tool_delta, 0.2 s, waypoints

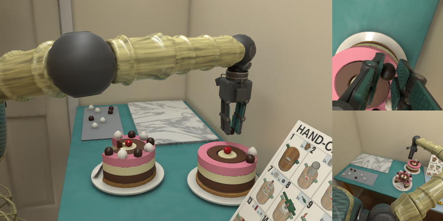R 204 332 851, -1 100 1, 98 1 19, 22. Camera 481, 1 32 95, 100 -2 0

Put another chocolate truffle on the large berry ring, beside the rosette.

R472522497499499497496
